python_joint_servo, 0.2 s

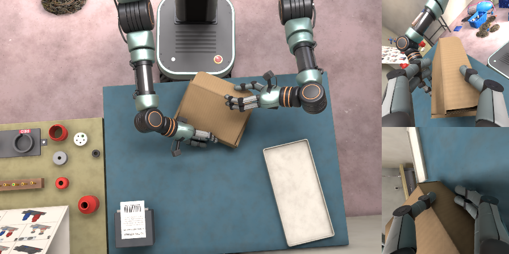R joints 40 -9 46 46 -72 90, 654 36 908, 18 78 -59, 1 -60 -80, 36, tips 0 -27 146, 12 26 146, -12 25 146. L joints 30 11 80 77 -110 -28, 525 110 1035, -16 -87 -46, -69 43 -58, 55, tips 0 37 145, 12 -35 146, -12 -36 147. Torso joints 771. Base. Camera 799 -20 2161, -15 0 -99, 0 100 0
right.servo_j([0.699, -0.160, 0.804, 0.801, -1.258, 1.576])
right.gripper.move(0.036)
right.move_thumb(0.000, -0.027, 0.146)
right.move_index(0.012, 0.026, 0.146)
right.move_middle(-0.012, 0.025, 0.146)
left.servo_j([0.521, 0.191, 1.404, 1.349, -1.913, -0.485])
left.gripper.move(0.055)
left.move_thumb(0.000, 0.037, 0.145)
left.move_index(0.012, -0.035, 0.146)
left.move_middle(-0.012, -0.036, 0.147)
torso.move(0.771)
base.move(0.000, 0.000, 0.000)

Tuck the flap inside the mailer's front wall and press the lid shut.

right.servo_j([0.701, -0.160, 0.800, 0.802, -1.257, 1.574])
right.move_middle(-0.012, 0.026, 0.146)
left.servo_j([0.522, 0.176, 1.339, 1.312, -1.893, -0.550])
left.gripper.move(0.064)
left.move_thumb(0.000, 0.041, 0.146)
left.move_index(0.012, -0.040, 0.146)
left.move_middle(-0.012, -0.040, 0.147)
